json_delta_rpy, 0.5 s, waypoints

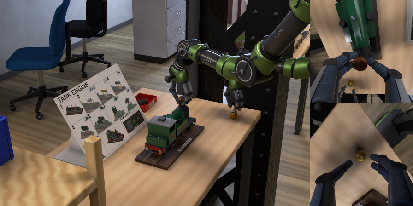R 473 -299 909, -11 8 -99, -78 62 14, 42, tips 0 -30 146, 12 29 147, -12 29 147. L 616 -53 1007, -13 5 -99, 95 -29 -14, 17, tips 0 19 145, 12 -16 146, -12 -15 146. Base. Camera -82 1416 1756, 44 -79 -42, -88 -48 -2

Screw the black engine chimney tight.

{"right": {"position": {"x": -0.2, "y": 0.4, "z": 0.2}, "thumb": {"thumb_x": 0.0, "thumb_y": -0.1, "thumb_z": 0.4}, "index": {"index_x": 0.0, "index_y": -0.1, "index_z": 0.1}, "middle": {"middle_x": 0.0, "middle_y": -0.1, "middle_z": 0.1}}, "left": {"position": {"x": -0.1, "y": 2.2, "z": 0.2}, "rotation": {"roll": -0.3, "pitch": 0.1, "yaw": 44.1}, "grip": 0.21, "thumb": {"thumb_x": 0.0, "thumb_y": 5.3, "thumb_z": 0.4}, "index": {"index_x": 0.0, "index_y": -5.1, "index_z": 0.1}, "middle": {"middle_x": 0.0, "middle_y": -4.7, "middle_z": 0.2}}, "base": {"forward": 0.0, "left": 0.1, "turn_left": 0.0}}
